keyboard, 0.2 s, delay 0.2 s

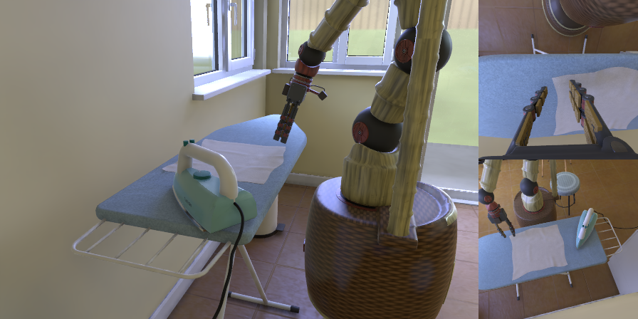R 147 326 1193, -30 95 2, -27 -7 -96, 50. Camera 1254, 0 33 94, 100 0 0

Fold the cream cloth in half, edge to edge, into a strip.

> a6 f13
